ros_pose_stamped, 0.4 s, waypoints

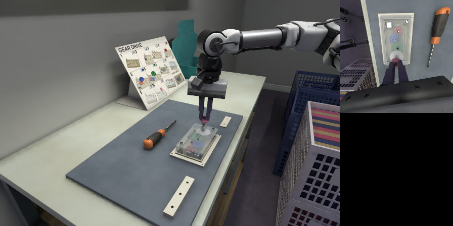R 626 -105 107, 0 0 -100, 97 25 0, 11. Camera 422 442 418, 46 -75 -47, -85 -52 0
pose: {position: {x: 0.6260, y: -0.1047, z: 0.1069}, orientation: {x: 0.611, y: 0.791, z: 0.000, w: 0.002}}
gripper: {position: 0.0105}

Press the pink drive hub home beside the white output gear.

pose: {position: {x: 0.6278, y: -0.1054, z: 0.0986}, orientation: {x: 0.611, y: 0.791, z: -0.005, w: -0.001}}
gripper: {position: 0.0002}
